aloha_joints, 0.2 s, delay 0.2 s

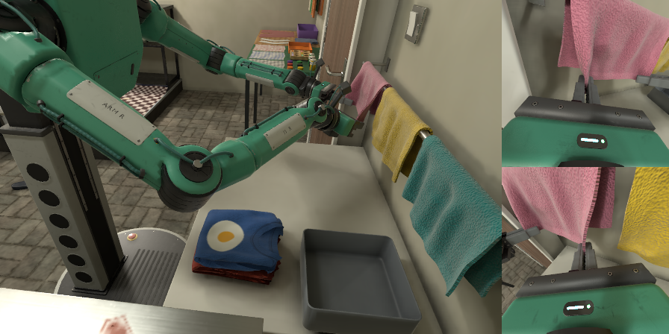R joints 57 12 -68 75 16 -30 44, 794 96 203, 77 55 -33, 57 -82 -4, 3. L joints 43 45 -51 85 26 -7 35, 798 268 207, 89 -43 -13, -43 -90 4, 5. Torso joints 685. Base. Camera 561 -734 571, -8 83 -55, 99 11 3
[0.744, 0.791, -0.897, 1.491, 0.451, -0.120, 0.616, 0.04, 1.003, 0.210, -1.183, 1.311, 0.287, -0.527, 0.773, 0.03, 0.685, 0.000, 0.000, 0.000]

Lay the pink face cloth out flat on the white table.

[0.869, 0.928, -1.056, 1.656, 0.650, -0.289, 0.666, 0.00, 1.081, 0.267, -1.232, 1.448, 0.530, -0.706, 0.784, 0.00, 0.684, 0.000, 0.000, 0.000]
